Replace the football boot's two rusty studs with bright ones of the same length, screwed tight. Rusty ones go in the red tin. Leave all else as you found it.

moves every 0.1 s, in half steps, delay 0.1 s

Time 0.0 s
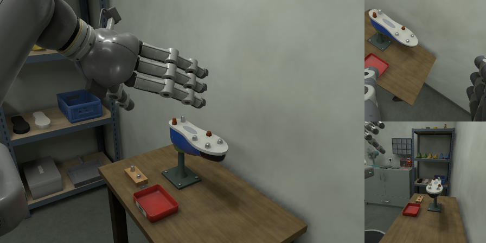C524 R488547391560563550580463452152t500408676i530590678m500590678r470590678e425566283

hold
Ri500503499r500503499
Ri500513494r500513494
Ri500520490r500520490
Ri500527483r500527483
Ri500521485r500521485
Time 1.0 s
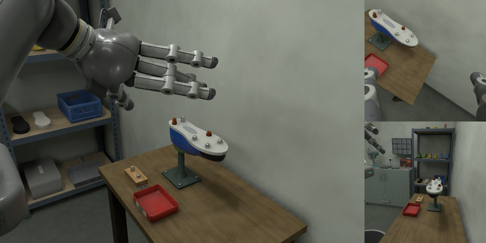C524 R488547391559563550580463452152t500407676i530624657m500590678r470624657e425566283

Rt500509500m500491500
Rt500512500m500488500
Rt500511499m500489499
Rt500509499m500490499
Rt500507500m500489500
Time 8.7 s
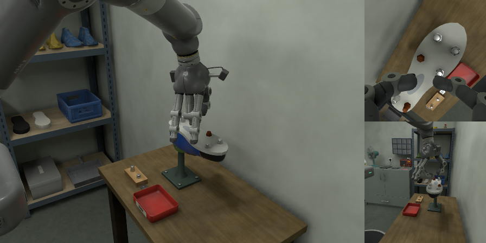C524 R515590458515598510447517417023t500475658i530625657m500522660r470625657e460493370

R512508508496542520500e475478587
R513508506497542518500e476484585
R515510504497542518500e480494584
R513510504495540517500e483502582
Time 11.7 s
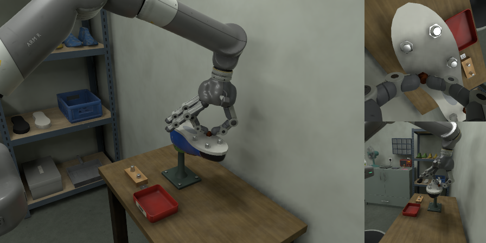C524 R521603461483599498402483494008t500480658i530623658m500512660r470623658e446502427

R500502500500430500500i500492506m500486492r500492506
R499502502502408501500t500510495i500493505m500485491r500493505
R498502501500398500500i500494504r500494504
R498502501500396500500t500511494i500495504m500484490r500495504
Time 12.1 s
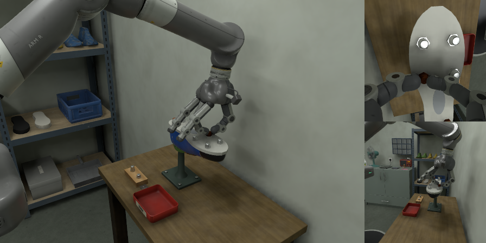C524 R521603461486599491416484448008t500481658i530613666m500512660r470613666e446502427

R498502501499396502500
R496502501499398502500i500496502m500482489r500496502
R496502501500398500500t500512493i500498501r500498501
R496502499500396500500i500498501m500481488r500498501
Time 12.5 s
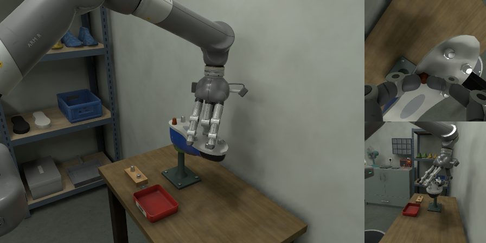C524 R521603461498599484487484402008t500481658i530607670m500512660r470607670e443497424

R496502499499398502500t500513492i500498501r500498501
R494502498499398502500i500497502m500480487r500497502e496470463
R494502498500398500500
R495502496500398500500t500514492i500498501m500478486r500498501
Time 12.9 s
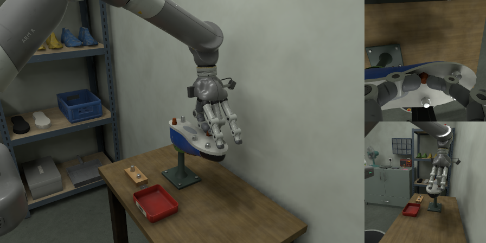C524 R522603461510599487560483422008t500481658i530605671m500512660r470605671e442491417

R495502496499398502500
R495502496499404502500t500515491i500497501m500477485r500497501
R495502496500440500500
Rt500516490i500498501m500476483r500498501
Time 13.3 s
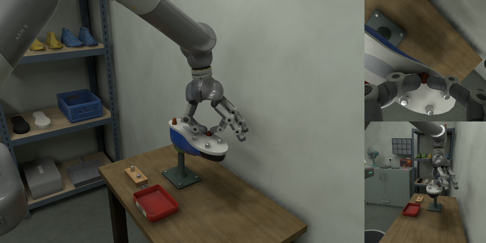C524 R522603462516599496596483476008t500481658i530603672m500512661r470603672e442488410

hold
Ri500498501m500474482r500498501
Rt500513492m500479487
Rt500504497i500499500m500492496r500499500
Rt500499500i500501499m500501500r500501499
Rt500498500m500502500
R497502495500508500500t500496500m500504500
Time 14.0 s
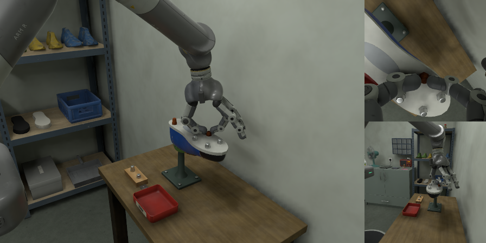C524 R521603462517599498597483485008t500481658i530600673m500513661r470600673e442487409

R499502498500544500500t500495500i500501500m500504500r500501500
R499502502499584502500t500497500i500512494m500507500r500512494
R501500504500600500500t500499500i500517490m500504500r500517490
R501500502500602500500i500517489r500517489e504526538
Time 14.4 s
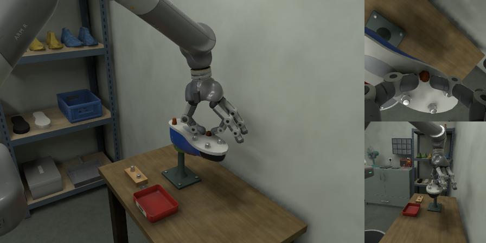C524 R521603461514599491582484445019t500477658i530608669m500519661r470608669e441490416

R501498498500602500500i500512491r500512491
R502500499498602499500t500501500i500507494r500507494
R501500502498602499500
R499502502500602500500i500502498r500502498
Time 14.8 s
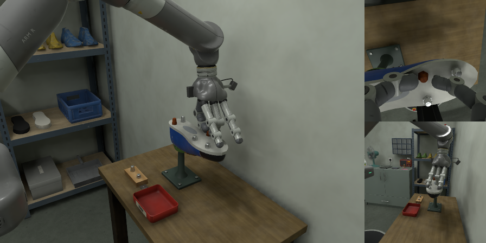C524 R521603461503599484519483403019t500478658i530622659m500520661r470622659e443497423

R501500498500602500500i500504496r500504496
R502500499500600500500
R502500501500600500500m500500499e513518506
R500502500500602500500i500503497r500505496
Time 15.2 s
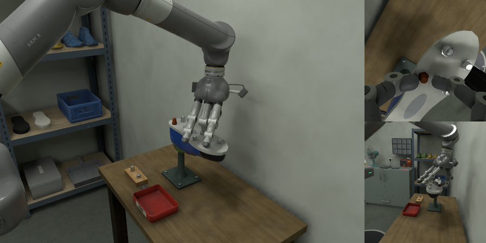C524 R521603461491599486445484418019t500478658i530622660m500520661r470622660e446502427

R501500498500602500500
R501500498500596500500r500502498
R501500498500574500500
R501500498500550500500i500503497
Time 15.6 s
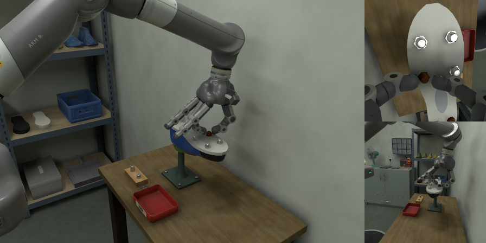C524 R521603461484599496404484478019t500478658i530621661m500520660r470625657e445503428

R500500500500538500500
R498502499500536500500e486506519
R499502498500536500500i500503497e472520546
R500500500500528500500e475522545
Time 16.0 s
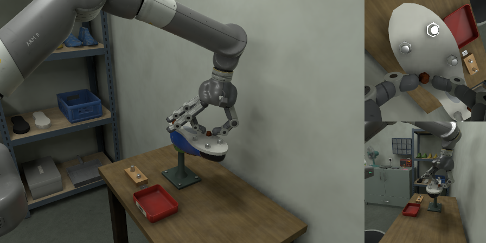C524 R521603461484599500401484505019t500478658i530620662m500520660r470625657e444503430

Ri500503497
Ri500503497
Ri500503497
Rt500501500i500507494
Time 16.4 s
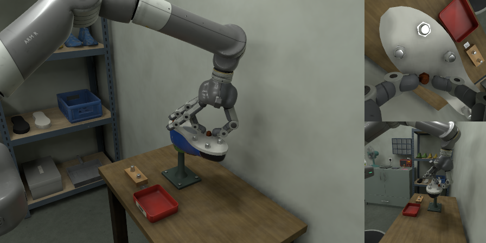C524 R521603461484599502403484517019t500478658i530617664m500520660r470625657e441506436

Rt500505500i500508493m500495500
R500500500e495506509
Rt500504500m500495500e493508510
R499500502500502500500t500501500m500495500
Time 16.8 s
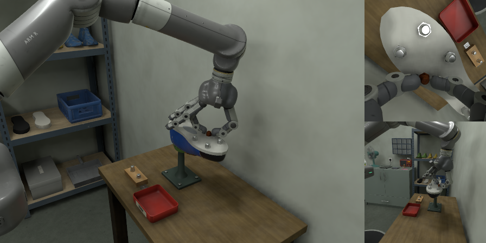C524 R521603461484599502403484517011t500482658i530621660m500516660r470625657e440507437

Rt500499499m500499500
Rt500506496i500502498m500490494r500496503
Rt500513492i500498502m500480487r500493506
Rt500518488i500494505m500474482r500492506
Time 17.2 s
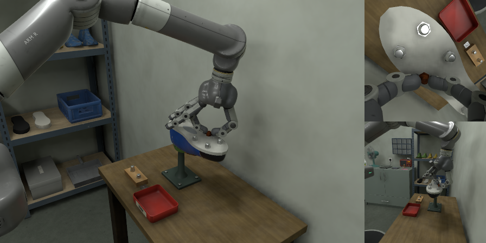C524 R521603461484599503403484518009t500481658i530621660m500514659r470623658e440507437

R500500500502476501500t500518489i500492506r500492506e501506504
R500500500502442501500t500519488i500492506m500473482r500492506
R499500502500420500500i500494504r500492505
R498502501500406500500i500494504r500492505
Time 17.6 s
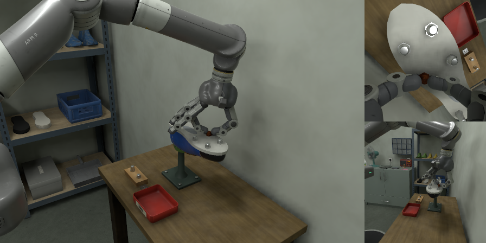C524 R521603461484599498402484489008t500482658i530612667m500514660r470612666e441508437

R498502501500396500500i500494504r500492505
R498502501500390500500i500494504r500492505
R498502499500390500500m500473481r500492505
R498502499499390502500i500498501r500492504
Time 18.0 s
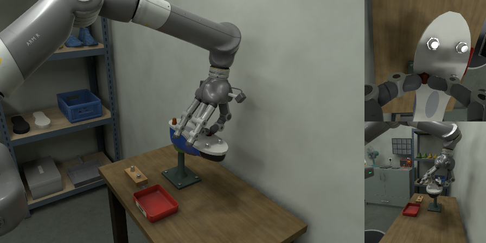C524 R521603461489599488431484429008t500482658i530606671m500513660r470604672e441506435

R496502499499390502500
R496502499500392500500
R496502499500392500500i500499501r500498501
R496502499500390500500
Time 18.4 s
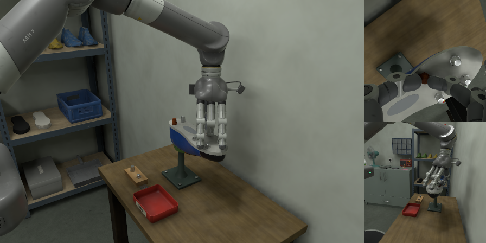C524 R521603461502599484506484402008t500482658i530604673m500513660r470596676e438499431

R497502497500390500500i500499500
R497502497500392500500i500503498
R497502497500400500500i500503498
R499502498500436500500i500499500
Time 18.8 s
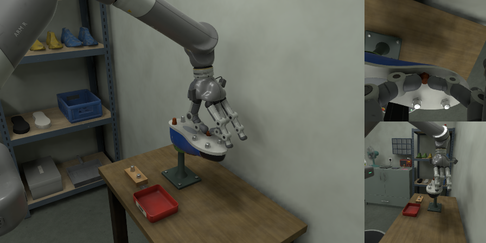C524 R521603462513599490577483439008t500482658i530603673m500514660r470595676e436491423

R499502498i500498501
Ri500498501
Ri500497502
Rt500514491i500498501m500478486
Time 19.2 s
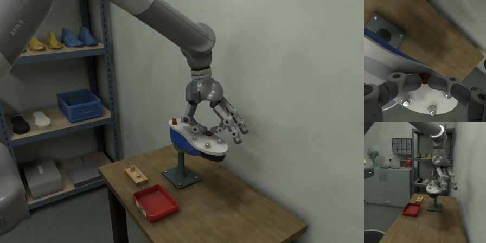C524 R521603462516599494591483463008t500482658i530602674m500514660r470595676e436489419

Rt500505497i500500499m500492496
Rt500499500i500502499m500501500
Rt500498500m500502500
R499502498498508499500t500496500m500504500
R498500499500546500500t500495500m500504500
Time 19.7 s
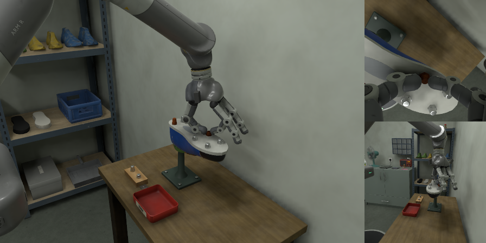C524 R521603461516599494591483462011t500481658i530603673m500515660r470595676e436489420

R499500502500588500500i500510493m500504500r500514492
R501500502500606500500t500498500i500512492r500517491
R502500501500608500500i500513491r500519488
R502500499499608502500t500501500i500512490r500516489e516538532
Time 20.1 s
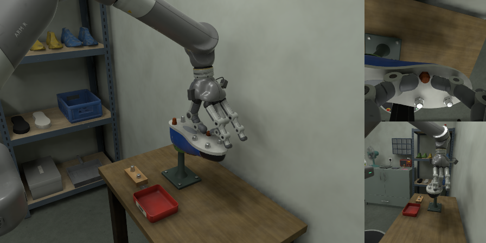C524 R521603461510599487558484420018t500477658i530611668m500519660r470606671e436494426

R502500501499608502500i500509492r500512490
R502500501498608499500r500508494
R500500500500608500500i500504497
R501500498500610500500r500505496
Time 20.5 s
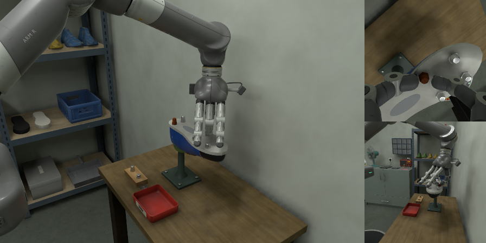C524 R521603461497599484479484404018t500478658i530623658m500520660r470621660e439502433

R502500499500602500500
R500502500500562500500r500502498
R498500499
hold
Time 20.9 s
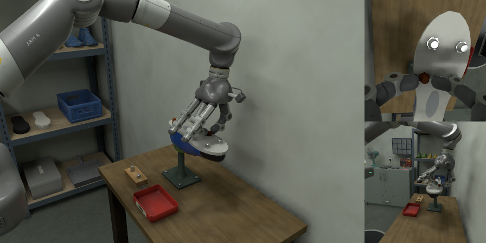C524 R521603461487599490422484439018t500478658i530625657m500520660r470625657e441506436

hold
R500500500500500500500t500504500m500496500
R500500500t500505500m500495500
Rt500505500m500495500
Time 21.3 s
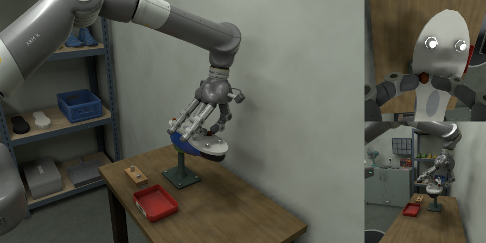C524 R521603461487599490422484440017t500479658i530625657m500519660r470624657e441506436

Rt500499500m500495500
Rm500495500
Rt500503498m500495497r500499500
Rt500510494i500496503m500486491r500495504
